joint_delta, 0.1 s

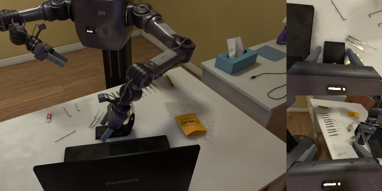R joints 71 62 -57 120 -62 36 -144, 393 -58 184, -15 81 -57, 85 40 34, 110. L joints 69 52 -68 82 -67 8 -129, 592 200 18, 22 -51 -83, -92 -40 0, 80. Torso joints 549. Camera 1241 543 725, -77 -21 -60, -26 96 0

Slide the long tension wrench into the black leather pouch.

L501500500497499501498500
